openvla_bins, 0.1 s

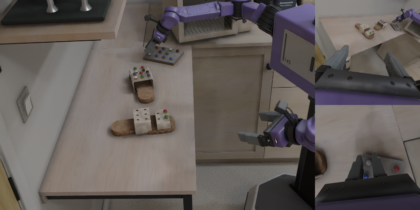R -45 -274 2004, -53 64 56, 11 -60 79, 26. L 275 61 1177, -61 -5 79, 68 -54 49, 94. Camera 1024, -7 -80 -59

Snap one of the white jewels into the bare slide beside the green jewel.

128 130 130 128 128 128 69 128 128 128 128 128 128 255
